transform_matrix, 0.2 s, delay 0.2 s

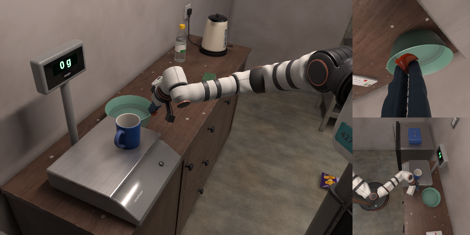R 387 -569 157, 18 -50 -85, 94 34 -1, 7. Camera 659 284 780, -32 -74 -59, -93 35 6
matrix: -0.287 0.942 0.175 0.387 0.795 0.336 -0.505 -0.569 -0.534 -0.005 -0.845 0.157; gripper: 0.007

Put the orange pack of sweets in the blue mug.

matrix: -0.415 0.873 0.257 0.457 0.726 0.488 -0.485 -0.553 -0.548 -0.015 -0.836 0.232; gripper: 0.008
